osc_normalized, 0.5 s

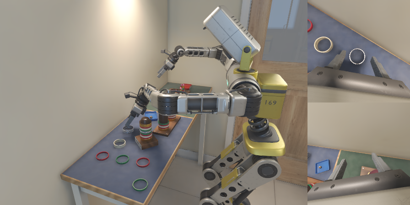R 540 -379 195, 66 13 -74, 21 -98 1, 76. L 603 75 68, 55 10 -83, 17 -99 -1, 76. Base. Camera 190 1043 640, 24 -88 -41, -97 -25 -3

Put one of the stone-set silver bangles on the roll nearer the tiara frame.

[0.000, 0.000, 0.000, 0.000, 0.000, 0.000, -0.38, 0.068, 0.012, -0.067, 0.000, 0.000, 0.000, -0.37, 0.000, 0.000, 0.000]
